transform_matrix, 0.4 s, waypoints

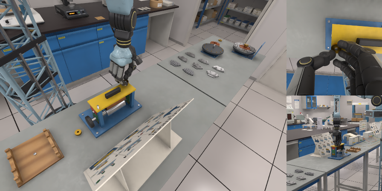R 535 -33 178, 1 1 -100, -54 -84 -1, 6, tips 0 -8 169, 30 17 177, 0 22 178, -30 7 173. Camera 700 -562 626, -8 70 -71, 97 20 9
matrix: 0.841 -0.541 0.013 0.535 -0.541 -0.841 0.005 -0.033 0.008 -0.011 -1.000 0.178; gripper: 0.006; thumb: 0.000 -0.008 0.169; index: 0.030 0.017 0.177; middle: 0.000 0.022 0.178; ring: -0.030 0.007 0.173

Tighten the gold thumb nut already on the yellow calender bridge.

matrix: 0.677 -0.736 0.009 0.538 -0.736 -0.677 0.005 -0.032 0.002 -0.010 -1.000 0.173; gripper: 0.000; thumb: 0.000 0.001 0.165; index: 0.030 0.006 0.173; middle: 0.000 0.007 0.173; ring: -0.030 0.008 0.173
